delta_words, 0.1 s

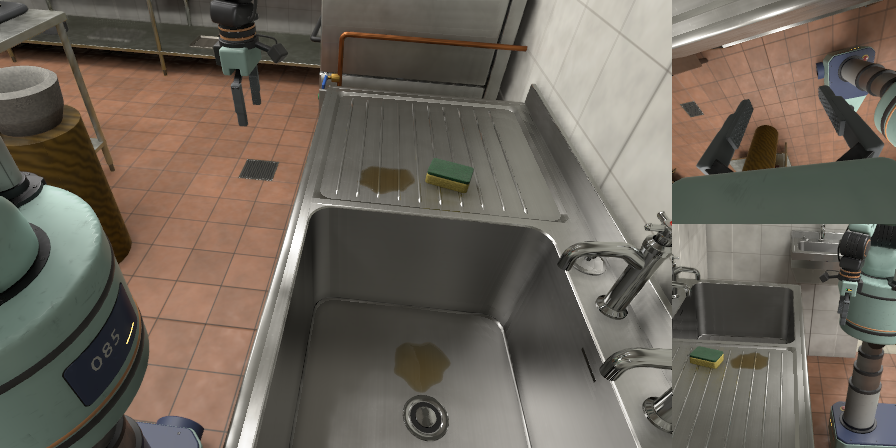R -153 388 772, 5 100 1, -15 1 -99, 80. Camera 1448, 3 66 75, 100 -5 0

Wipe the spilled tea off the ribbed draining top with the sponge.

R right 76 down 9 away 2 cw 2 tipright 3
